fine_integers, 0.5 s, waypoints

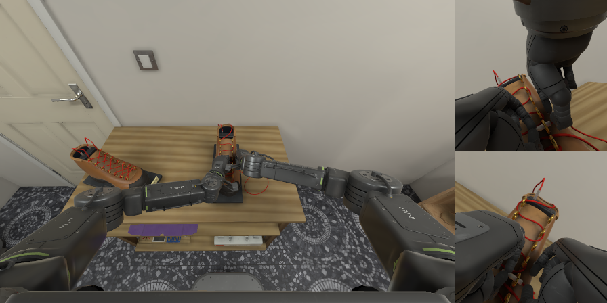R 562 -38 117, 13 21 -97, 99 -2 13, 6, tips 14 26 90, 15 53 92, 6 36 61, -8 34 54, -18 33 49. L 561 -5 115, 49 -31 -82, -86 0 -51, 0, tips 15 -31 90, 16 -43 92, 6 -37 55, -8 -35 49, -18 -35 44. Base. Head 0 50. Camera 132 0 719, 64 0 -77, 0 -100 0
56191,-3767,11743,-21647,-21617,-3773,624,1431,2597,9043,1459,5334,9207,575,3629,6079,-807,3358,5407,-1766,3308,4907,56129,-533,11549,-19287,20963,-8746,0,1481,-3149,9022,1598,-4283,9152,577,-3703,5457,-808,-3502,4881,-1827,-3483,4370,0,0,0,9,8736

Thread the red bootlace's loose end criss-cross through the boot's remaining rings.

56466,-4813,13653,-21065,-20642,-1713,582,1440,2530,9045,1459,5235,9207,507,3622,6241,-808,3362,5502,-1746,3310,4922,56005,1133,12005,-19615,20717,-7787,0,1542,-3590,8802,1681,-3855,8903,570,-3702,5473,-815,-3462,4905,-1799,-3448,4388,-5,-6,-3,-8,8730
